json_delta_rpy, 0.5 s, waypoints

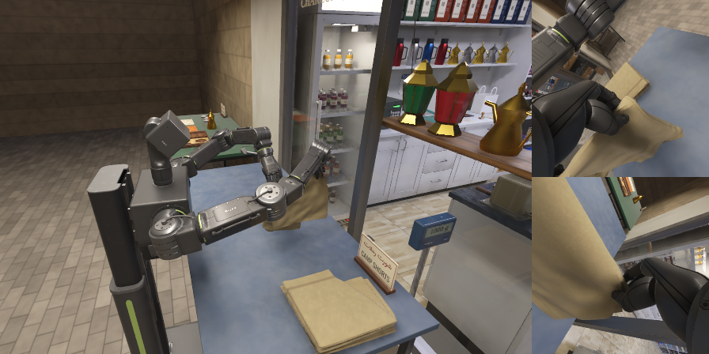R 657 83 317, 40 6 -91, -7 100 3, 0, tips 16 39 101, 17 54 107, 1 49 105, -10 42 101, -24 44 92. L 444 64 317, 13 5 -99, -9 99 4, 1, tips 15 -38 101, 19 -53 106, 4 -51 105, -11 -49 104, -23 -47 92. Base. Camera 168 -905 835, 23 87 -43, 97 -26 0

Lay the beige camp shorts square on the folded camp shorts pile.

{"right": {"position": {"x": 0.4, "y": -1.1, "z": -0.2}, "rotation": {"roll": 0.0, "pitch": -0.2, "yaw": -0.1}, "thumb": {"thumb_x": 2.6, "thumb_y": 30.7, "thumb_z": -21.6}, "index": {"index_x": -1.3, "index_y": -29.4, "index_z": -14.2}, "middle": {"middle_x": 3.2, "middle_y": -12.3, "middle_z": -6.3}, "ring": {"ring_x": 0.5, "ring_y": -3.2, "ring_z": -1.7}, "little": {"little_x": 0.1, "little_y": 0.0, "little_z": 0.0}}, "left": {"position": {"x": -0.9, "y": -1.2, "z": 0.0}, "rotation": {"roll": 0.0, "pitch": -0.1, "yaw": 0.0}, "grip": 0.00, "thumb": {"thumb_x": 3.8, "thumb_y": -31.1, "thumb_z": -21.5}, "index": {"index_x": -3.0, "index_y": 26.5, "index_z": -12.4}, "middle": {"middle_x": 0.1, "middle_y": 12.9, "middle_z": -6.3}, "ring": {"ring_x": 0.6, "ring_y": 4.0, "ring_z": -1.4}, "little": {"little_x": 0.0, "little_y": 0.5, "little_z": -0.4}}, "base": {"forward": 10.6, "left": -118.1, "turn_left": 0.0}}
